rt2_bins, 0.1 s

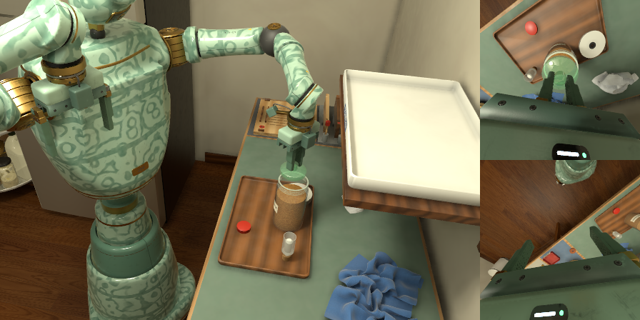R 331 -245 1322, 0 0 -100, 0 100 0, 110. L 530 229 1089, 1 -1 -100, 16 99 0, 23. Base. Camera 959 -556 1761, -49 63 -60, 77 64 4

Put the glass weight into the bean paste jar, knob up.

0 128 128 128 128 128 128 0 130 129 123 128 128 128 224 128 128 128
